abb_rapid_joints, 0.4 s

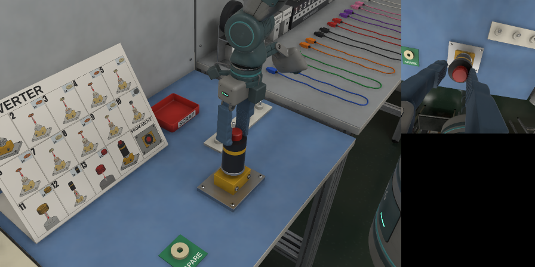R joints 9 37 119 0 24 -165, 493 -73 169, 0 0 -100, -42 -91 0, 44. Torso joints 337. Base. Camera 334 632 748, 26 -73 -64, -94 -34 1
MoveAbsJ [9.1,36.8,119.0,0.5,23.8,-164.7], vmax, fine, tool0;
g_MoveTo 43.5;
Set_torso [336.6];
Set_base [0.0,0.0,0.0];

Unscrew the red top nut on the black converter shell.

MoveAbsJ [8.0,35.9,121.0,-0.1,22.7,-114.4], vmax, fine, tool0;
Set_base [0.2,-0.1,0.0];
